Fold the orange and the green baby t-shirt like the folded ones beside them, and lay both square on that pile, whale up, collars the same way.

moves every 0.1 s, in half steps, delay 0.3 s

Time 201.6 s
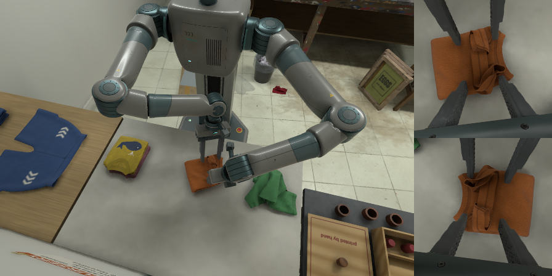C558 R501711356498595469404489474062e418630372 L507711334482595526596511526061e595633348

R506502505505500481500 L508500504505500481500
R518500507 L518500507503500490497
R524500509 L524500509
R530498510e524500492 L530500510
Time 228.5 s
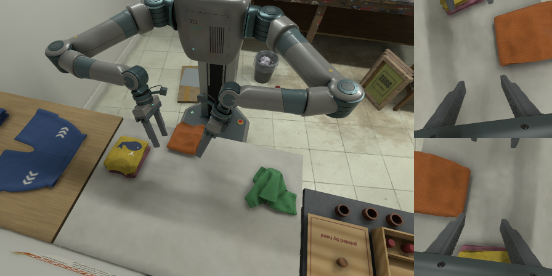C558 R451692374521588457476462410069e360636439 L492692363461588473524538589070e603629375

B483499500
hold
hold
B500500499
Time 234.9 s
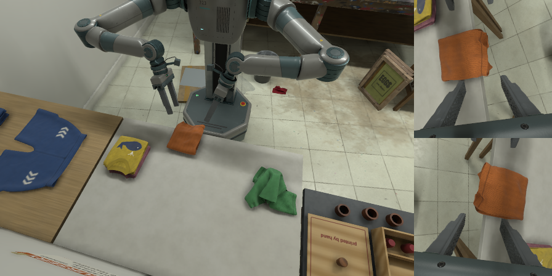C558 R458700414521588458476463410069e368643480 L499700403461588474525538589070e610636415

R500540503e500546500 L500540500e499544498
R500546503e500550500 L498546501e497550500
R500546503e500548500 L500544503e497548500
R501544502e502546499 L500542503e499548498
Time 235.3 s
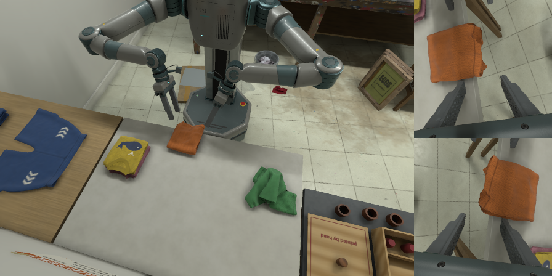C558 R458709414521588457476462410069e368652480 L499709403461588474525538589070e610645415

R501532502e500538497 L501532502e500538500
Re499526498 Le500526503
hold
hold
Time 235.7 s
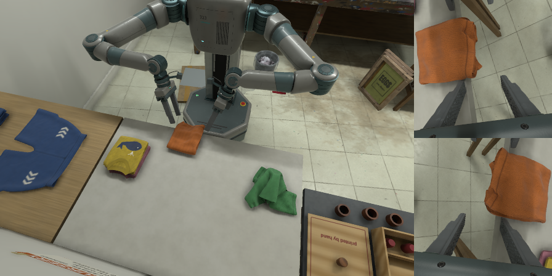C558 R458718414521588458476463410069e368660480 L499717403461588474525538589070e610653415

hold
hold
hold
hold
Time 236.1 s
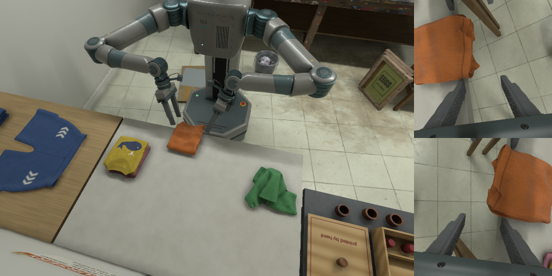C558 R458720414521588457476462411069e368663480 L499719403461588474525538589070e610656415

R501500504497500500504 L501500504497500502503
R502498506493498500511 L502498509492500503511
R503498510486498501500 L502500513488502507500
R505498514478496501510 L501498514482502509510
R505500514474496502500 L501500514477502513500
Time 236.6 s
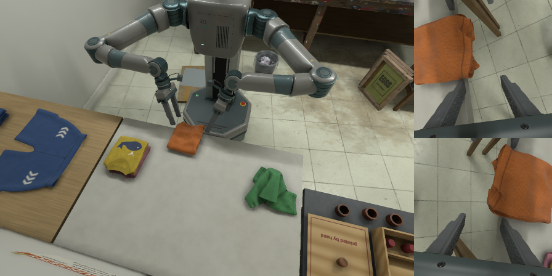C558 R458720414521588457476462411080e368664480 L499720404460588473524539589081e610657415

R507500512471496502510 L498498514474502512510
R506498508468496501500 L496498511472504513500
R506498505468496501508 L493498508471504515508
R507498500467496503500 L491498504471504515500
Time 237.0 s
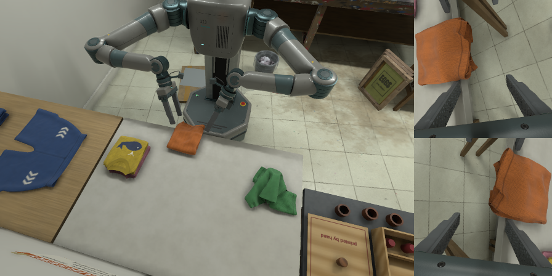C558 R459720416521582446478450416100e366668484 L499720406455582464523550584100e613661417

R509500498468494501507 L488498504471504515506
R511500492468494501500e499542518 L484500499472506513500e504544509
R512500486471494502506 L479500496474506512507e500544507
R514498482476496501500 L480500493478506511500e498534507
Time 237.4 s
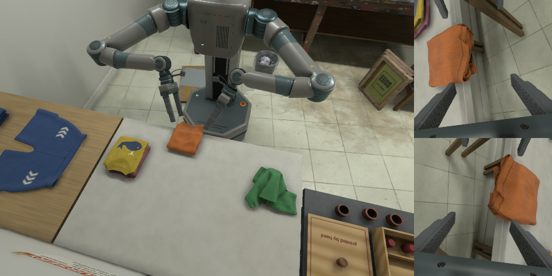C558 R460720417522570432481435427115e364675488 L498720407448570452520565573115e615669418

R512500486483496501500 L481500492484504509500
R510500487488496501500 L482500493489502506500e494536505
R510498487488496501500e510548510 L478498497491504504500e495580519
R510500487488498501500e515574519 L482498496491504504500e500628540
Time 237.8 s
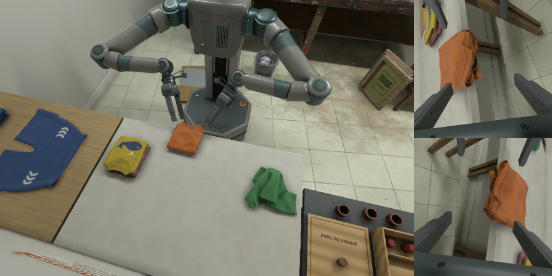C558 R462720414524558422484423438121e365681489 L494720406441558444517577562121e615676419

R512500486490498500505e523602530 L485500494489502506505e499660558
R512498486490498500500e535622536 L486498491489502506500e487672575
R509498486490498500500e548638546 L489500488491500504500e472678589
R508500487488498501500e562646551 L486498491491502504500e452680602
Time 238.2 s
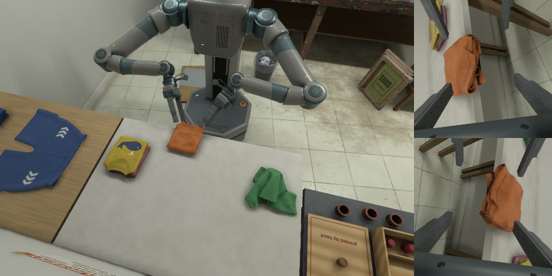C558 R464720411525553419486419443124e367692492 L491720405438554442516580557121e614694425

R505500486488500501500e574646554 L490498490491500504500e436678617
R505500486488500501500e588642553 L489498488489500506500e414670628
R503500485490500500500e598634553 L490502487489498506500e393660640
R502502489e587604545 L496506488e399622622
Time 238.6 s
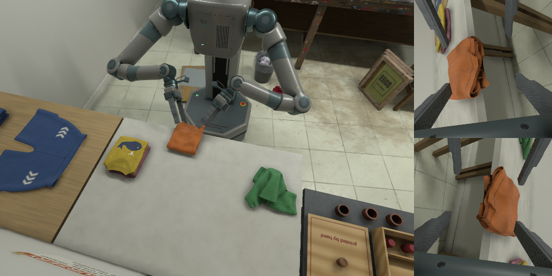C558 R465720409526550417487417446126e373710498 L489720403437550441515583554126e610716436

R500502493e556560528 Le432572579
R499500498496502501500e524524512
Re508508504
hold
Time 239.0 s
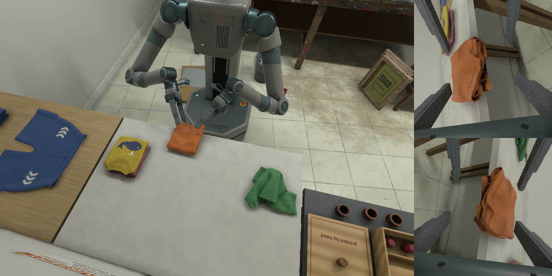C558 R466721406527545415487414450126e391735507 L487720401435545439513586549126e592746461

R503498500500500500500
hold
R501498502
L498498501e489506508
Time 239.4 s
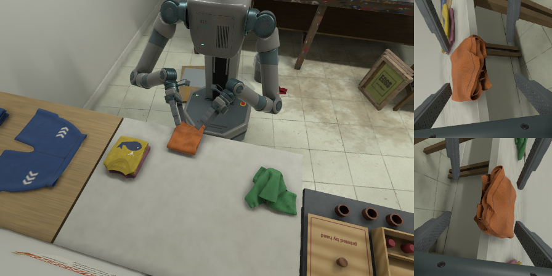C558 R466721406526544414487413452126e392736508 L487721400435544438512586549126e591747462

Le487506510
hold
R501498502
hold
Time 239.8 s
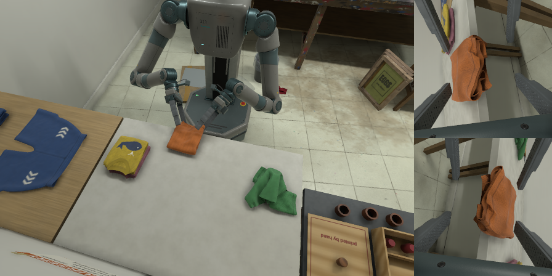C558 R466721406526544414487413452126e392736508 L487721400435544438512586549126e590747462

hold
R500498497 L499498498
R501498492 L495498494
R501496482 L491496484
R501496474 L487496477
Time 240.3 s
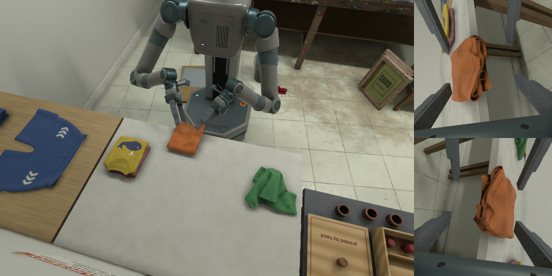C558 R466721406526544414487413452126e392735508 L487721400435544438512586549126e589748463

R500494470 L487496472
R499494468 L487494472
R497492472 L491492474
R497492477 L493492478
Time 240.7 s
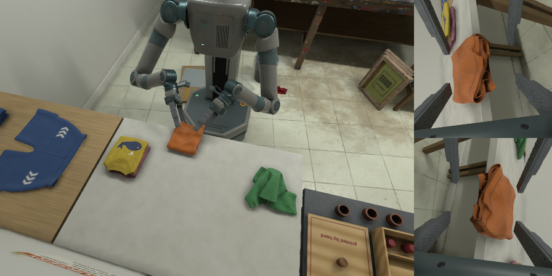C558 R466721402526544414487413452126e392735506 L485720397435544438512586549126e588747462

R497490480 L495490481
R497490482 L495490484
R498488487 L498488487
R497488490500500500497 L497488490500500500496
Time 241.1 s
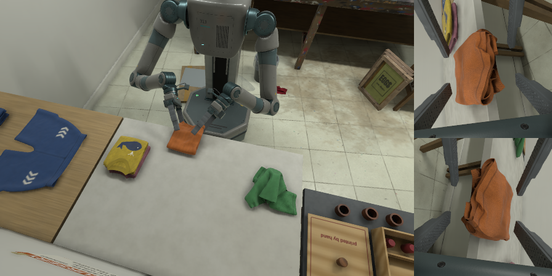C558 R465719397526544414487413451126e393733502 L483719392435544438512586549126e586745458

R498486494 L498486494
R499484498500500500494 L499484498500500500494
R501482504 L502482503
R503478508500500500493 L504478509500500500494
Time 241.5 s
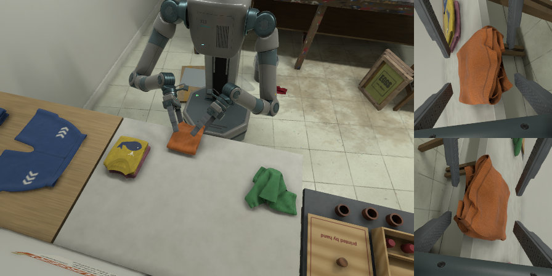C558 R465718394526544414487414451123e393732500 L482718390435544438512586549122e585744455

R503478510 L504478512
R504476512500500500492 L503478510500500500491
R503480510 L502480509
R503482508500500500490 L500482507500500500490
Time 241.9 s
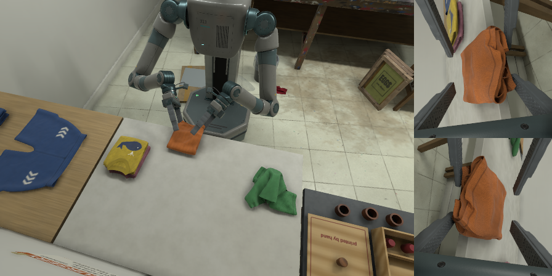C558 R465715395526544414487414451110e392731498 L483714391435544438512586549110e584743454

R501486504 L502484506
R502486503500500500492 L501486504500500500492
R502488503 L502488503
R502490503 L500490503
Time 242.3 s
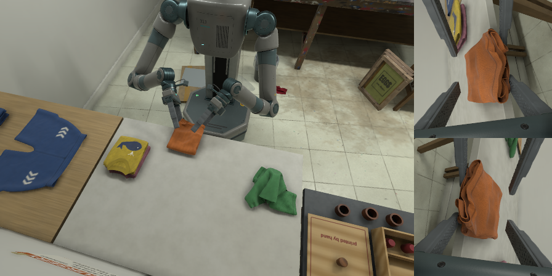C558 R465712396526544414487414451092e392730496 L483712392435544438513586549092e583742452

hold
L501496502
hold
R501496502498500501496 L501498502497500500496
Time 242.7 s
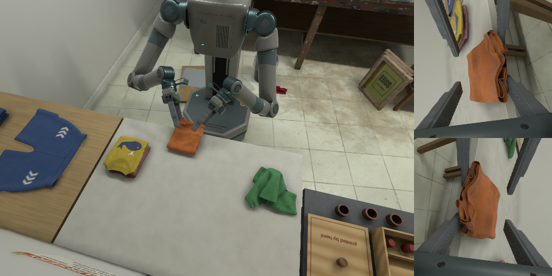C558 R465710397526545414487414451084e392729495 L483710392435545438513586549084e583741451

L501496502
L500496503500500500500
hold
hold
hold
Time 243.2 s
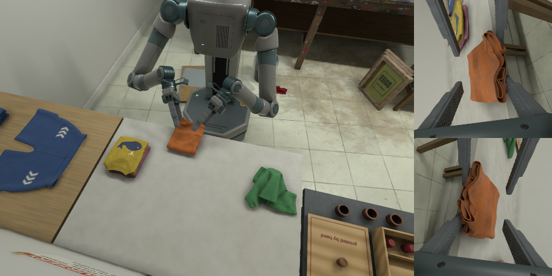C558 R465710397526544414488413452080e392729495 L483710392435544438513587548080e583741451

hold
hold
hold
hold
hold
hold
hold
hold
hold
hold
hold
hold
hold
hold
hold
hold
hold
hold
hold
hold
hold
hold
L501498502
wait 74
R501498504 L501500502
R502500509500500500494 L502502503500500500494
R501502512 L502504506
R504502512500500500493 L502506506500500500486
